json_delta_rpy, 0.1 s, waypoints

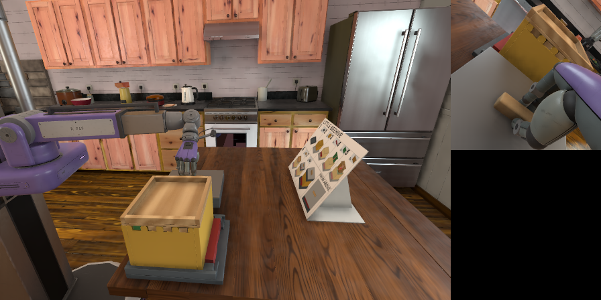R 659 -141 96, -2 -14 -99, -15 -98 14, 14, tips 15 31 122, 22 59 122, 4 60 122, -12 60 119, -28 59 108. Base. Camera 716 -886 494, 8 93 -37, 99 -10 -3

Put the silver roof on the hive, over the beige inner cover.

{"arm": {"position": {"x": -0.1, "y": 0.3, "z": 0.7}, "grip": 0.01, "thumb": {"thumb_x": 2.6, "thumb_y": 22.1, "thumb_z": -9.0}, "index": {"index_x": -1.4, "index_y": -9.9, "index_z": -2.8}, "middle": {"middle_x": 0.3, "middle_y": -4.5, "middle_z": -1.8}, "ring": {"ring_x": 0.3, "ring_y": -1.7, "ring_z": -0.7}, "little": {"little_x": -0.1, "little_y": 0.9, "little_z": 0.1}}, "base": {"forward": -0.8, "left": -0.7, "turn_left": 0.0}}
